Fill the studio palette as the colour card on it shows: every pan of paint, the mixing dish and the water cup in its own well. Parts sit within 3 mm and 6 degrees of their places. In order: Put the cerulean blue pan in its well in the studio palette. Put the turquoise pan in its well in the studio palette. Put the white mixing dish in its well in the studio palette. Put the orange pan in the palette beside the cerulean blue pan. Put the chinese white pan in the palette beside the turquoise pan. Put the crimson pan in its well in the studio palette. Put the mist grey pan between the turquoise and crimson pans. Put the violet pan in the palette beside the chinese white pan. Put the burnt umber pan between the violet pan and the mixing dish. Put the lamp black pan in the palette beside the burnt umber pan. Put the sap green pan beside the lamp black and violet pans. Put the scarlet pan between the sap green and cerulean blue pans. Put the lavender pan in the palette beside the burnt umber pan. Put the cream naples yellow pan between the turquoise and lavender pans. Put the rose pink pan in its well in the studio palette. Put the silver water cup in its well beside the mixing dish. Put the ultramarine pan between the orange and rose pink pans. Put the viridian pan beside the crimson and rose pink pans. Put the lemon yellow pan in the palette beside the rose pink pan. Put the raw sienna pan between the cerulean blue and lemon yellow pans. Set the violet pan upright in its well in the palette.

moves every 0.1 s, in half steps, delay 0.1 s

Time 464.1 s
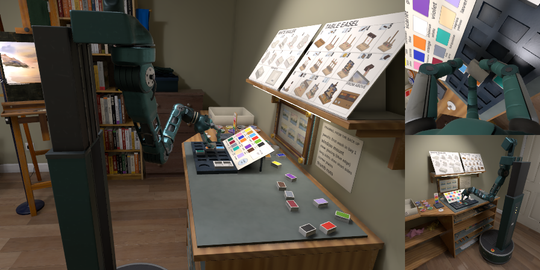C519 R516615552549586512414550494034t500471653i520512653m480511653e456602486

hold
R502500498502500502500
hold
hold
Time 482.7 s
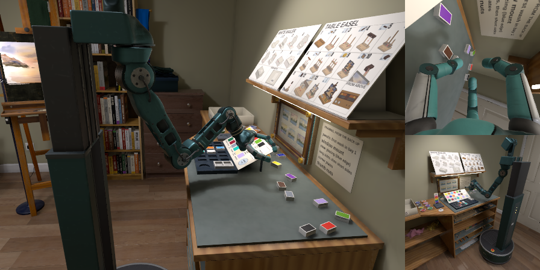C519 R572602483575540447500420440043t500470653i525515653m474515653e480599475

R534516447543554493500
R532518450543556495500
R530520452541556495500
R528522456539556495500
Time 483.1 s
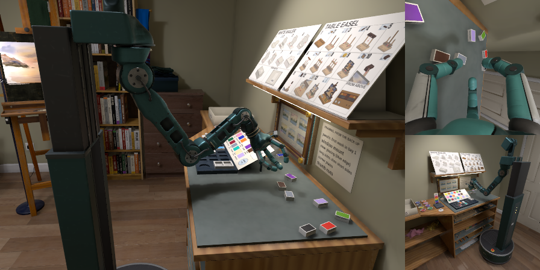C519 R579606471552556436467443424043t500470653i525515653m474515653e489595473

R525524460538558497500
R523524464538560497500
R519526467536560499500
R516526471534558501500
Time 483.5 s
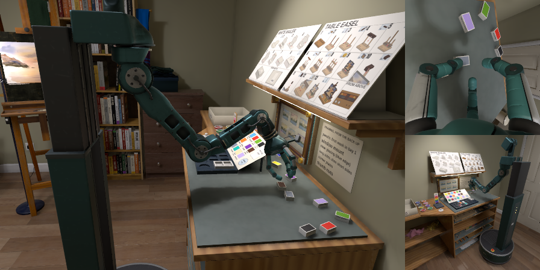C519 R584612462525574437434466433043t500470653i525515653m474515653e499589470

R512522477532554503500
R509520485528546504500
R505516490518534503500
R502508494510522501500
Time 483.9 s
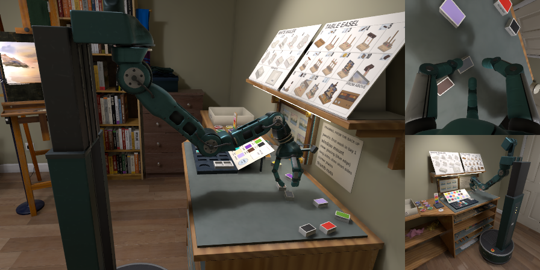C519 R586617458500588452412477458043t500470653i525515653m474515653e508582466

R500504498506510500500
R500500500
hold
hold
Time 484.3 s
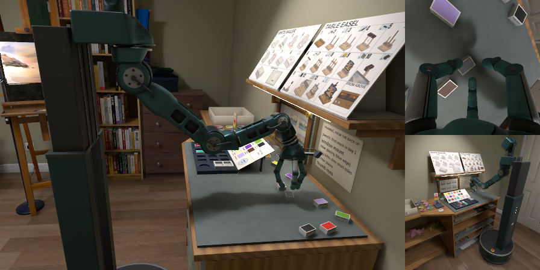C519 R586619457494590457408478467043t500470653i525515653m474515653e510580465

R498516496
R499532492
R499534492
R498524494
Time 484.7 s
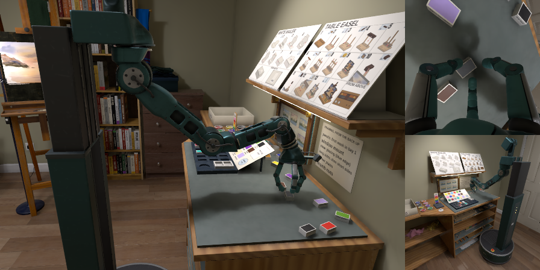C519 R586623456494590457408478466043t500470653i525515653m474515653e509581465

R498518496
R500512498
R500506500
R500502500
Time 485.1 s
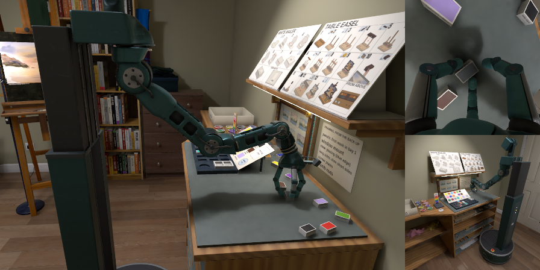C519 R586626455494590457408478466043t500470653i525515653m474515653e508582464

hold
hold
Rt500508500m507496500
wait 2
Rm504498499
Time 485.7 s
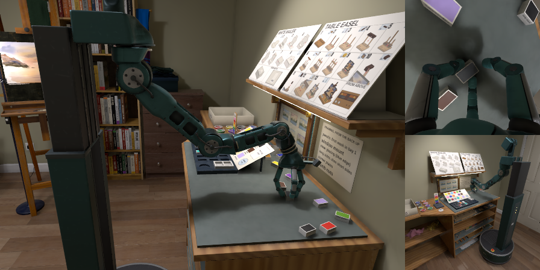C519 R586627455494590457408478466036t500476653i525515653m478513653e508582464

Rt500505499m506497498
Rt500506498m508496497
Rt500508497m509495496
Rt500508496m510494496
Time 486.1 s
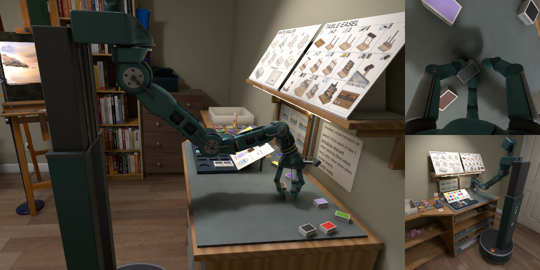C519 R586627455494590457408478466034t500477653i525515653m479512654e508582464

Rt500509496
Rt500509495
hold
hold
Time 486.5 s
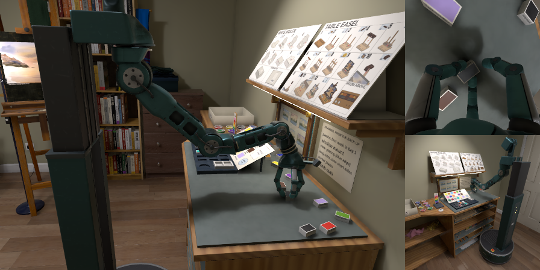C519 R586627455494590457408478466033t500479652i525515653m479512654e508582464

R500482500
R498462500498498498500
R496454506490486495500
R487458517481470492500
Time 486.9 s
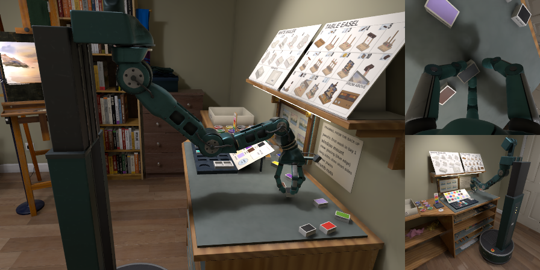C519 R586621455496589455409479465033t500479651i525515653m479512654e508581464

R471452536473452490500
R453446554471442490500
R438448575476440494500
R427456590486442499500
